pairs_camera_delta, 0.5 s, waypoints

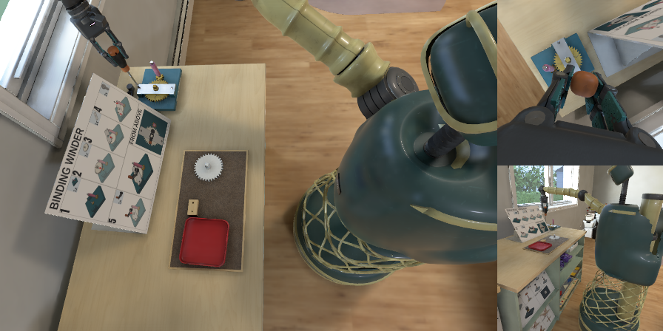R -433 -359 945, 31 55 77, -73 66 -18, 31. Base. Camera 1668, -8 -37 -93

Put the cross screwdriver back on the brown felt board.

position x=+29 y=+9 z=-48 rotation rx=+3.9 ry=-1.3 rz=+6.1 grip=-31 | base forward=+0 left=+0 turn_left=+0.0
